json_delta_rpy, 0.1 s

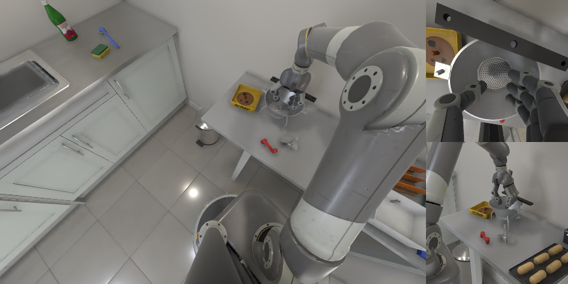R 574 341 990, 7 -6 -100, 43 -90 9, 42, tips 0 -34 176, 30 31 178, 0 31 178, -30 31 178. Camera -19 202 1577, 29 32 -90, 74 -67 0

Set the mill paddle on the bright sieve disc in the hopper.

{"arm": {"position": {"x": -4.5, "y": -7.5, "z": 9.0}, "rotation": {"roll": 2.1, "pitch": -0.9, "yaw": 3.1}, "grip": 0.28}}
